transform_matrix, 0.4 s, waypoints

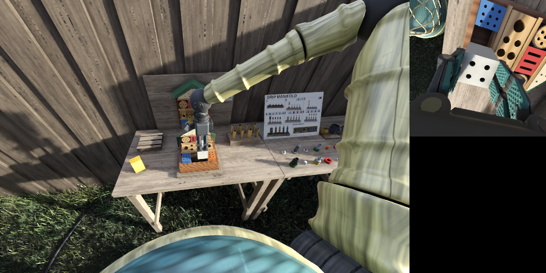R 597 -138 190, 1 -1 -100, 99 -14 1, 52. Base. Camera 131 -23 669, 72 -20 -67, -27 -96 0
matrix: 0.144 0.990 0.008 0.597 0.989 -0.144 -0.010 -0.138 -0.009 0.009 -1.000 0.190; gripper: 0.052
base: 0.000 0.000 0.000

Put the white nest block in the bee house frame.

matrix: 0.145 0.989 0.009 0.598 0.989 -0.145 -0.010 -0.139 -0.008 0.010 -1.000 0.152; gripper: 0.039
